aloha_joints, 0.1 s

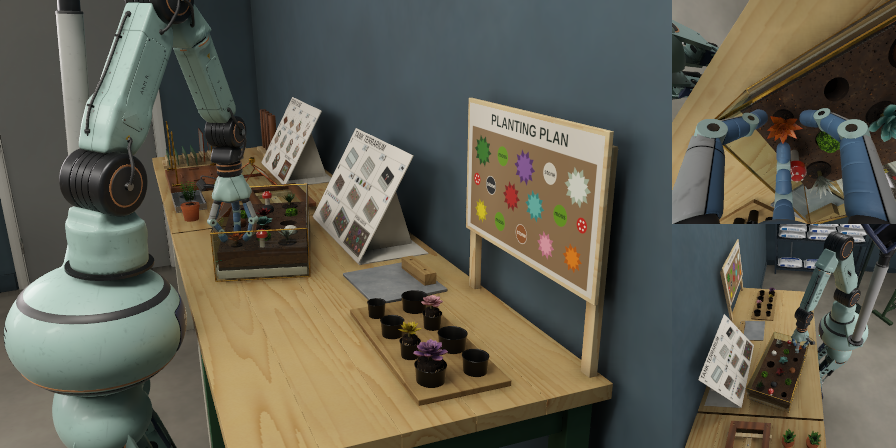R joints -43 21 132 -7 25 34, 261 247 103, 0 0 -100, 97 26 0, 43, tips 0 -30 147, 25 15 146, -26 15 147. Torso joints 317. Base. Camera 60 -1293 626, 27 91 -32, 95 -30 -4
[-0.749, 0.359, 2.297, -0.128, 0.428, 0.601, 0.31, 0.000, -0.030, 0.147, 0.025, 0.015, 0.146, -0.026, 0.015, 0.147, 0.317, 0.000, 0.000, 0.000]

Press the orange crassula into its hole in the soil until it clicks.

[-0.750, 0.359, 2.298, -0.128, 0.427, 0.601, 0.31, 0.000, -0.030, 0.147, 0.025, 0.015, 0.146, -0.026, 0.015, 0.146, 0.317, 0.000, 0.000, 0.000]
